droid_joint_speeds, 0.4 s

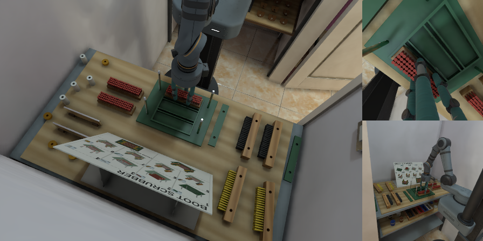R joints -13 1 18 141 -7 25 -84, 444 84 57, -1 -1 -100, 100 0 -1, 46. Torso joints 756. Base. Camera 887 205 838, -40 -11 -91, -37 93 5

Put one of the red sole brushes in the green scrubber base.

[0.01, -0.01, 0.01, 0.00, 0.03, -0.01, -0.03, 0.51, 0.000, 0.000, 0.000, 0.000]
